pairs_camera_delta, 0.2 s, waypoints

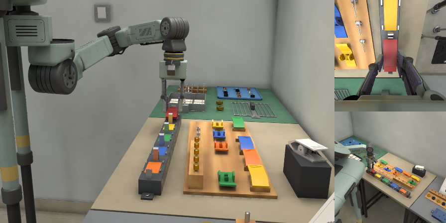R 18 -17 1181, -2 97 24, -99 -5 11, 33. Base. Camera 350, 1 -97 -25

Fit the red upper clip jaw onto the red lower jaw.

position x=+0 y=+1 z=+0 grip=+10 | base forward=+0 left=+0 turn_left=+0.0
